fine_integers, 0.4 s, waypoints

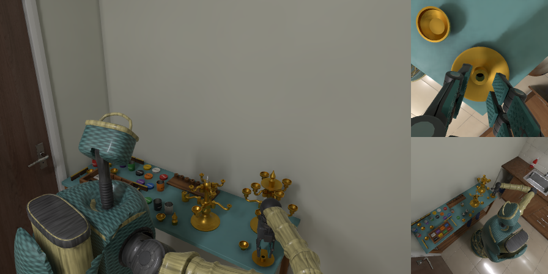R 556 -375 61, 0 0 -100, 59 -80 0, 34. Camera -463 -869 1174, 68 57 -46, 66 -75 4
55633,-37503,6119,29818,9806,-20,3370

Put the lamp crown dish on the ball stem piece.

55869,-37296,3323,29822,9812,38,3372
